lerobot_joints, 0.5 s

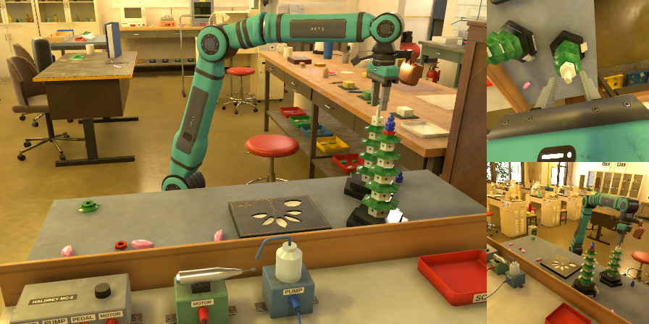R joints -63 12 76 0 92 -36, 386 641 293, 0 0 -100, -99 -16 0, 44. Camera 1660 185 619, -93 3 -37, 4 100 0
{"j1.pos": -63.1, "j2.pos": 12.0, "j3.pos": 75.6, "j4.pos": 0.2, "j5.pos": 92.0, "j6.pos": -36.3, "grip.pos": 40}

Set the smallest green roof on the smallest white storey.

{"j1.pos": -56.6, "j2.pos": 1.7, "j3.pos": 87.5, "j4.pos": 0.3, "j5.pos": 90.6, "j6.pos": -43.8, "grip.pos": 40}
